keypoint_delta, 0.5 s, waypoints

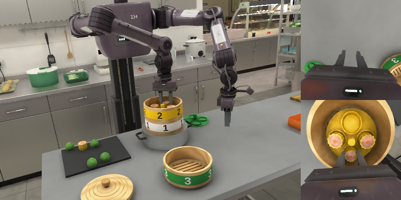R 41 416 1115, 0 100 0, -95 0 30, 34. L 304 479 1002, 0 100 0, -38 0 -92, 33. Base. Camera 584, -3 33 94, 100 8 0

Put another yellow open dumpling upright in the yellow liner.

R500502500514501496487501504 L501500501499500499499501499 B500500500
